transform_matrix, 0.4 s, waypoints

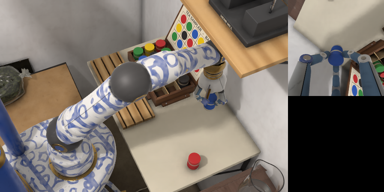R 544 -174 995, 12 -4 -99, 4 100 -4, 34, tips 0 -25 146, 22 13 146, -21 12 146. Base. Camera -131 -556 2054, 39 42 -82, 74 -67 1
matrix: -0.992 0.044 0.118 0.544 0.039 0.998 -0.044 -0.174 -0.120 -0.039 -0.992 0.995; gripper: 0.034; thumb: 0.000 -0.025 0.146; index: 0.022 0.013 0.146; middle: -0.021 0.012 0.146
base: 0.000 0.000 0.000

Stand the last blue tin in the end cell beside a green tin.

matrix: -0.992 0.042 0.115 0.530 0.039 0.999 -0.037 -0.026 -0.116 -0.032 -0.993 1.001; gripper: 0.019; thumb: 0.000 -0.005 0.136; index: -0.003 -0.002 0.131; middle: 0.004 -0.002 0.131
